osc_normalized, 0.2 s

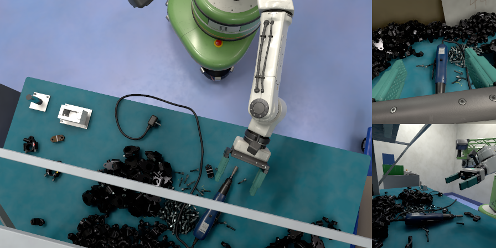R 467 725 927, 77 54 -34, 60 -80 7, 94. Camera 549 625 1768, -6 -14 -99, -85 52 -2

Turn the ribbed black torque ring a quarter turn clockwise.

[-0.057, -0.048, -0.153, -0.054, 0.161, -0.109, -1.00]
